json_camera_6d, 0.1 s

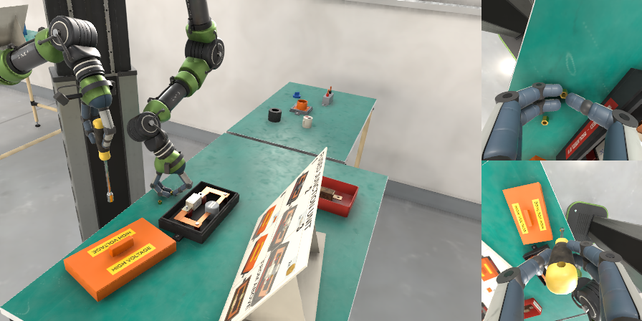R -329 -51 904, -6 87 49, -70 -39 60, 22, tips 0 -21 145, 12 16 146, -12 20 145. L -214 107 1179, -6 87 49, 100 8 -3, 5, tips 0 14 129, 12 -8 131, -12 -8 130. Base. Camera 685, 6 -87 -49
{"right": {"position": [-0.329, -0.051, 0.904], "rotation": [-0.711, 0.306, -0.633, -0.701, -0.386, 0.600], "gripper": 0.022, "thumb": [0.000, -0.021, 0.145], "index": [0.012, 0.016, 0.146], "middle": [-0.012, 0.020, 0.145]}, "left": {"position": [-0.214, 0.107, 1.179], "rotation": [0.067, -0.487, 0.871, 0.996, 0.085, -0.029], "gripper": 0.005, "thumb": [0.000, 0.014, 0.129], "index": [0.012, -0.008, 0.131], "middle": [-0.012, -0.008, 0.130]}, "base": [0.000, 0.000, 0.000]}

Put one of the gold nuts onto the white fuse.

{"right": {"position": [-0.329, -0.051, 0.903], "rotation": [-0.711, 0.307, -0.633, -0.701, -0.385, 0.600], "gripper": 0.007, "thumb": [0.000, 0.006, 0.133], "index": [0.012, -0.005, 0.137], "middle": [-0.012, -0.004, 0.136]}, "left": {"position": [-0.216, 0.109, 1.181], "rotation": [0.068, -0.488, 0.870, 0.996, 0.088, -0.028], "gripper": 0.004, "thumb": [0.000, 0.013, 0.129], "index": [0.012, -0.006, 0.130], "middle": [-0.012, -0.009, 0.130]}, "base": [0.000, 0.000, 0.000]}
